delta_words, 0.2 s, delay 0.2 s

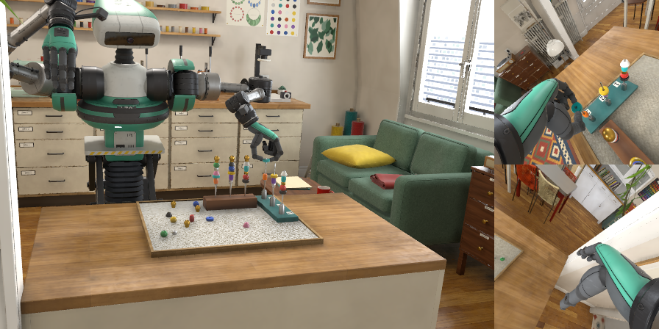R -437 139 1276, 0 100 0, 30 0 -95, 96, tips 15 -12 123, 21 106 124, 4 106 125, -13 107 122, -28 104 102. L 84 410 1633, 0 99 -17, -100 0 -3, 9, tips 17 -30 106, 18 -63 108, 6 -44 68, -10 -42 60, -21 -40 54. Base. Camera 563, 1 25 97, 100 -5 0

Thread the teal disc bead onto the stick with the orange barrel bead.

R right 0 tipaway 0 L down 32 close 3t500499499i501504499m500500500r500500499l500500500
